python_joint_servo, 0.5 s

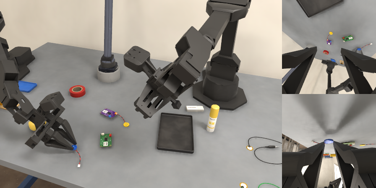R joints 41 40 80 61 38 -89, 444 11 881, 5 75 -66, -100 5 -1, 19. L joints 21 22 80 35 98 -92, 389 217 1017, -49 -43 -76, 84 -45 -30, 52. Camera 906 278 1392, -82 -12 -56, -15 99 1
right.servo_j([0.720, 0.705, 1.400, 1.062, 0.655, -1.561])
right.gripper.move(0.019)
left.servo_j([0.370, 0.383, 1.396, 0.619, 1.713, -1.607])
left.gripper.move(0.052)

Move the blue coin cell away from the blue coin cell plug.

right.servo_j([0.610, 0.800, 1.221, 0.995, 1.031, -1.749])
right.gripper.move(0.016)
